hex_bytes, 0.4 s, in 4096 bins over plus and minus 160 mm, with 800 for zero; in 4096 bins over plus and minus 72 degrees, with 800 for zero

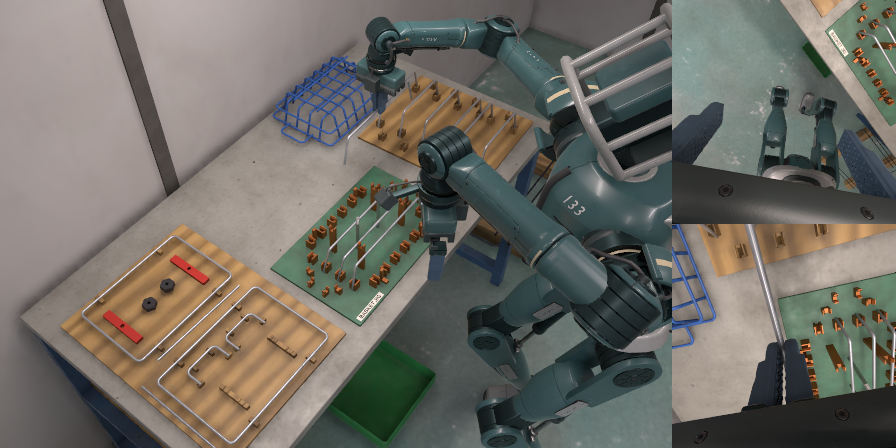R 77 1064 1266, -1 100 2, 80 2 -60, 5. L 135 861 676, 0 100 0, 3 0 100, 110. Base. Camera 1290, -2 77 64, 100 3 0

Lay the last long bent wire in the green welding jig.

3A09197F980E7FB7FFFFF800800800800800800000800800800
